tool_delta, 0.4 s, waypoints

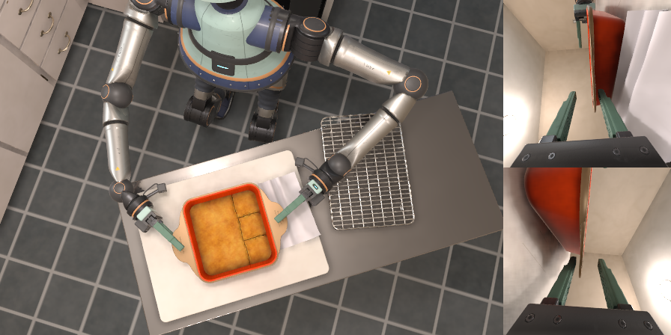R -192 1176 -1, 74 -1 -67, 0 -100 1, 42. L 74 1174 73, -76 -2 -65, -3 100 0, 42. Camera 1251, 0 98 18, 100 0 0

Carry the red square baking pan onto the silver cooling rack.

R499501499500499500460 L500499499500500500459
